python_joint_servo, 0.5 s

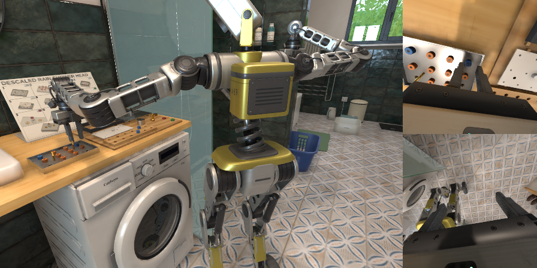R joints 149 88 -110 133 -60 116 -128, 241 -329 1130, 0 0 -100, 0 -100 0, 110. L joints -46 64 62 83 71 -100 11, 213 656 935, 0 0 -100, 66 -75 0, 27. Torso joints 430. Base. Camera -689 356 1257, 90 -23 -37, -25 -97 -2
right.servo_j([2.596, 1.542, -1.918, 2.330, -1.048, 2.023, -2.235])
right.gripper.move(0.110)
left.servo_j([-0.811, 1.123, 1.089, 1.451, 1.239, -1.745, 0.199])
left.gripper.move(0.027)
torso.move(0.430)
base.move(0.000, 0.000, 0.000)

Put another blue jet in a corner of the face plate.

left.servo_j([-0.815, 1.087, 1.146, 1.844, 1.316, -1.906, 0.538])
